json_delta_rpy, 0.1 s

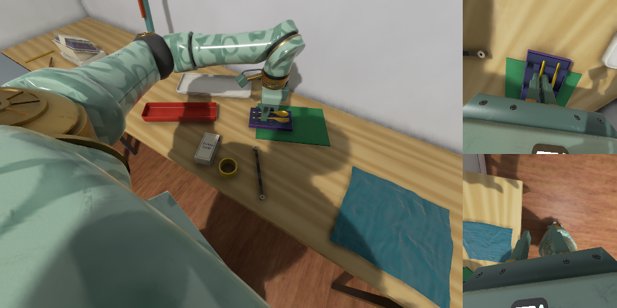R 402 -417 175, -1 0 -100, -81 -58 0, 40. L 595 249 31, -1 1 -100, 78 62 -1, 5. Base. Camera 254 49 422, 36 37 -86, 72 -69 0

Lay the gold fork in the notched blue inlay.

{"left": {"position": {"x": 0.1, "y": -0.1, "z": -2.3}}}
